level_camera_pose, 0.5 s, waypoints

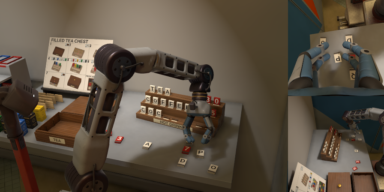R 170 642 911, -11 85 -52, -90 14 41, 34, tips 18 -25 147, 18 25 147, -18 25 146, -18 -25 147. Base. Camera 1510, -2 44 90, 100 6 0
R543660478489585448410514541034t500500500i500500500m500500500r500500500 B500500500

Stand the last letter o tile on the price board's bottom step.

R555668463462553424411502546035
